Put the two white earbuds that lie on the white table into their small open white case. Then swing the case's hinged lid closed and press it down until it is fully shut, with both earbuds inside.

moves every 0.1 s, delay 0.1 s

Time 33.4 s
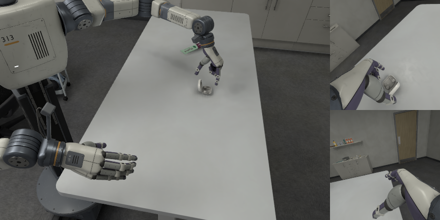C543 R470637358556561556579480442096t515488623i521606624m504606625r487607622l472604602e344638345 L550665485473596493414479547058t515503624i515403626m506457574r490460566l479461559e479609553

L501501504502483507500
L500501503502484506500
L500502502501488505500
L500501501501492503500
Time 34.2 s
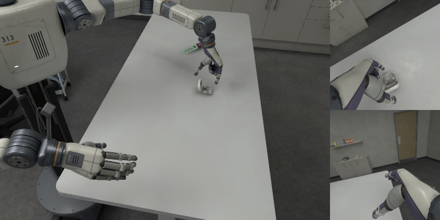C543 R470637358556561556579480442096t515488623i521606624m504606625r487607622l472604602e344638345 L550665486464592486407467518058t515503624i515403626m506457574r490460566l479461559e481605551

hold
hold
hold
L500505501
L500510501
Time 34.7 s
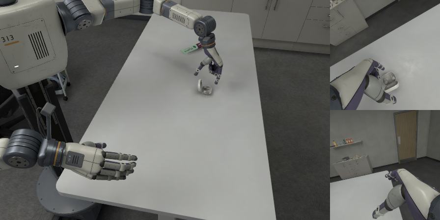C543 R470637358556561556579480442096t515488623i521606624m504606625r487607622l472604602e344638345 L550665486464592486407467518058t515503624i515403626m506457574r490460566l479461559e481605551

L500518502
L501522501499499500500
L500523501
L501518500
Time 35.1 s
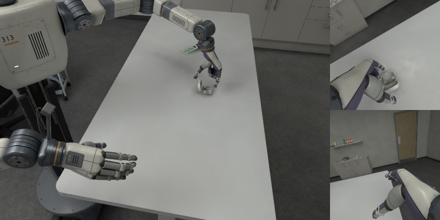C543 R470637358556561556579480442096t515488623i521606624m504606625r487607622l472604602e344638345 L550671487464592486407466517058t515503624i515403626m506457574r490460566l479461559e482604550

L500513500
L500509500t500498500i500503500
L500505500500500501500t500495501i500504501m500500499r500500499
L501502500501500503500t500496500i500503500m500500501r500500501
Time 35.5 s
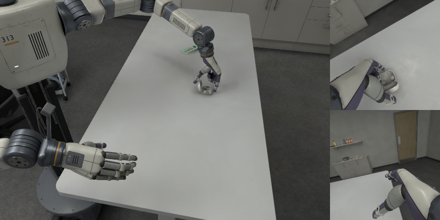C543 R470637358556561556579480442096t515488623i521606624m504606625r487607622l472604602e344638345 L550677487464592485407467517057t515503624i516404626m506457574r490460566l479461559e483602549

L502500500501500503500m501500500r499500500
L501499499501500503500t500498500i500502500m500500498r500500498l500500498e506490492
L500501500501500504500t499498500i499503500m500499500r500500501l500500501e506491493
L501500500501500505500t500496500m500500501r500500501e508490490
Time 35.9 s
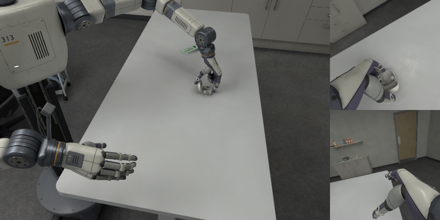C543 R470637358556561556579480442096t515488623i521606624m504606625r487607622l472604602e344638345 L550677486461591486409463517052t515499625i516407626m507457574r490460565l478461559e485597546

L503500500501500506500i500502499
L505500499501500508500t500497500i500502500
L506499499502500508500t500496500i500503500
L506499498502500508500t500501500i500504500
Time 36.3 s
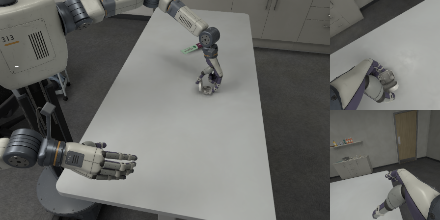C543 R470637358556561556579480442096t515488623i521606624m504606625r487607622l472604602e344638345 L551678487453588487412455516047t515495625i515410625m507457575r490460566l478461560e489592541

L505500499502500508500
L505500499501500508500i500504500
L505501499501500507500i500504500
L505501499501500506500t500501500i500504500
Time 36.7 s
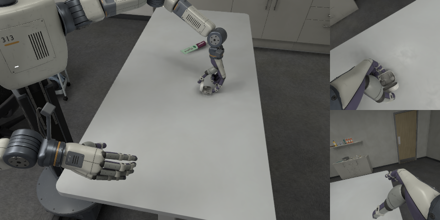C543 R470637358556561556579480442096t515488623i521606624m504606625r487607622l472604602e344638345 L553677486444582489417446515045t515496625i515414626m507457575r490460566l478461560e494589531

L504501499501500505500i500504500e509499480
L504501499501500505500i500505500e508498479
L503502499501500505500t500501500e508494474
L503502500501500505500i500505500e509492468
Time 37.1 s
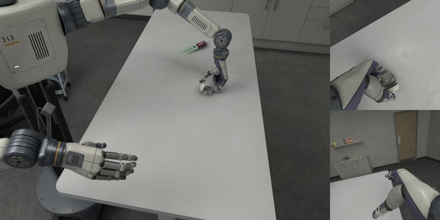C543 R470637358556561556579480442096t515488623i521606624m504606625r487607622l472604602e344638345 L554677486438578490422439514044t515497625i515419626m507457575r490460566l478461560e497588523

L502502500501500504500i500505500e508489465
L502500500t500498500i500502500m500500499l501500499e506487465
L502499500t500495500i501504499m500500497r500500498l501500498e504492477
Lt500494500r500500497l501500497
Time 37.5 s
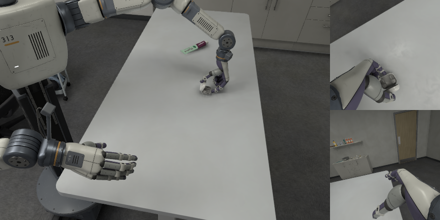C543 R471637358556561556579480442096t515488623i521606624m504606625r487607622l472604602e344638345 L555678486433574491426435514042t515497625i515424626m507457574r490460566l478461560e500585511

L500500500i500504500m500500497
Lt500496500m500500497r500500497l500500498
Li500503500m500500497l500499498
Lt500496500i500504500r500499498
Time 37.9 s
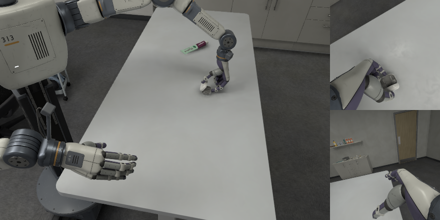C543 R470637358556561556579480442096t515488623i521606624m504606625r487607622l472604602e344638345 L555678486434574491425435514034t515492625i515428625m507456570r490460563l479461557e500584508

Lt500496500i500504500
Lt500496500i500504500r500499499
Lt500495499
Lt500495499
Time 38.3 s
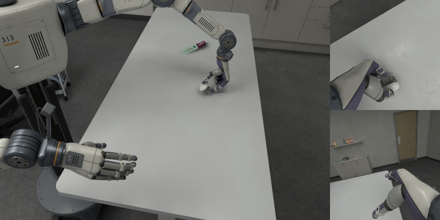C543 R470637358556561556579480442096t515488623i521606624m504606625r487607622l472604602e344638345 L555678485434574491425435514028t515488625i515432625m507457568r490459561l479460555e500584508

Lt500496500
Lt500497500
Lt500497500
hold
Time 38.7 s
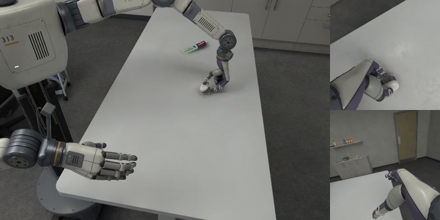C543 R470637358556561556579480442096t515488623i521606624m504606625r487607622l472604602e344638345 L555678485434574491425435514023t516483624i516433625m507457568r490459561l479460555e501584508

hold
Li500499499
Li500501499m500500501
Lt499496500i500506499m499500500
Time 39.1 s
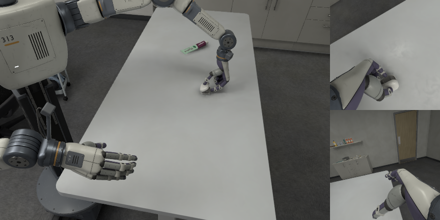C543 R470637358556561556579480442096t515488623i521606624m504606625r487607622l472604602e344638345 L555678486434574491425435514021t516481624i516433625m507457568r490459561l479460555e500584508

L500501500500500498500i501508499m500499498r500499498l500500498
L501502500500501497500t500496499i501507499m500500497e499500508
L501503499499501496500t500495499i500508499m500500497r500499497l500499498
L501503500499500495500i500505499m500500497r500499497l500499498
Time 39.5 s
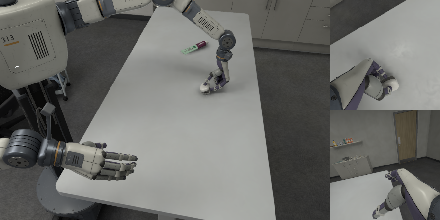C543 R470637358556561556579480442096t515488623i521606624m504606625r487607622l472604602e344638345 L555678485435575491424436514014t515477624i516440624m506456567r490458559l478460554e500583509

L501503500499499494500t500497500i500504500e498496511
L501502500499500494500t500497500i500503500m500499499
L500502500499500494500t500498500e496497514
L500502500499500495500t500496500i500503500
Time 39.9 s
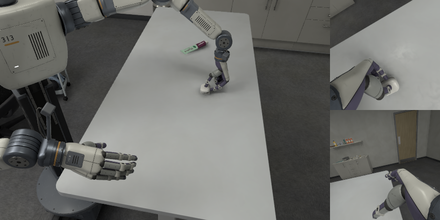C543 R470637358556561556579480442096t515488623i521606624m504606625r487607622l472604602e344638345 L556679485441580490420442515009t515475623i516445624m506456564r490457557l478459552e499582514

Lt500495500m500500501r500500501
Li500504499l501500501
Lt500495499i501506499
Lm500500501
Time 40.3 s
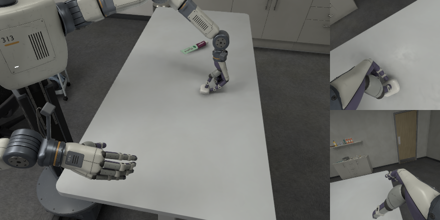C543 R470637358556561556579480442096t515488623i521606624m504606625r487607622l472604602e344638345 L556680485444582489417446515006t515472624i516446624m506456564r490457557l478459552e498581516

hold
Lt500497500i500503500r500501500
L500500500t500498500i500502500
L500498500t500499500i500500499r500499500
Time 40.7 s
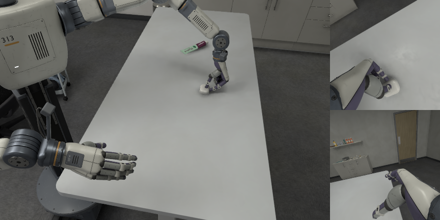C543 R470637358556561556579480442096t515488623i521606624m504606625r487607622l472604602e344638345 L556680485444582489417446515005t515472624i517448625m506456565r490458558l479459553e498581516

L500494500t500500499r500499500e498499507
L500489500t500502500i500497500e497499511
L500484500499500498500t500501500i500499500e494495516
L498478501498500494500t500510500i499484501m500500502r500502503l500501502e489487523
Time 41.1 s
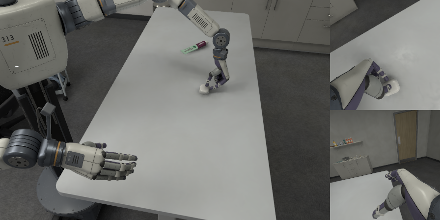C543 R471637358556561556579480442096t515488623i521606624m504606625r487607622l472604602e344638345 L556677485444582489417446515006t515473624i517446624m507456565r490457558l479459553e498581519

L496473502496500489500t500521501i499472501m500499504l500502503e483478530
L492473503495499486500t500528501i498469502m500501506r500501502l500501502e479470529
L488474504494499485500t500520500i499474500m500501505r500500502l500500502e477466525
L484474507494499484500t500509499m500501504l500500502e473464524
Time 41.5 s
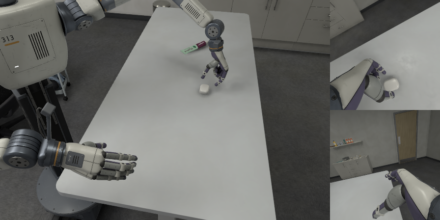C543 R470637358556561556579480442096t515488623i521606624m504606625r487607622l472604602e344638345 L555668486457589485410460517045t515496625i515416626m507456570r490459561l478460555e492573529

L480474508494499483500i500493499m500500503r500500502e469465525
L476476511493499483500r500500502l500500502e466465522
L474478511493500483500
L475482512494499484500r500500502
